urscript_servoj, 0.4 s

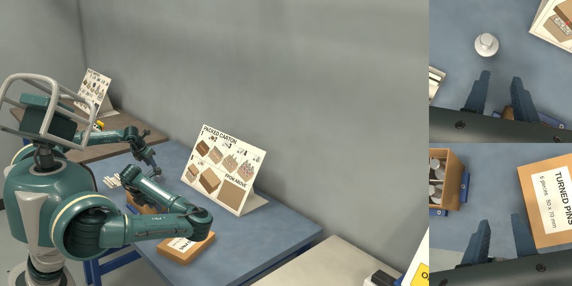R joints 76 17 -80 126 -128 100 83, 380 17 149, 48 15 -86, 29 -96 0, 29. L joints 72 63 -71 96 -119 73 48, 568 378 126, 48 11 -87, 24 -97 1, 29. Torso joints 440. Base. Camera -222 -1098 958, 57 72 -40, 79 -62 1
servoj([1.3285, 0.2979, -1.3917, 2.1916, -2.2404, 1.7534, 1.4521]) # right
rq_move(187) # right
servoj([1.2481, 1.0915, -1.2325, 1.6744, -2.0804, 1.2736, 0.8438]) # left
rq_move(187) # left
set_torso([0.440])
set_base([0.000, 0.000, 0.0000])

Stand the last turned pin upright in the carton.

servoj([1.3305, 0.2981, -1.3880, 2.1920, -2.2360, 1.7553, 1.4516]) # right
servoj([1.2837, 1.0322, -1.2533, 1.4820, -2.0845, 1.2404, 0.7987]) # left
set_torso([0.438])
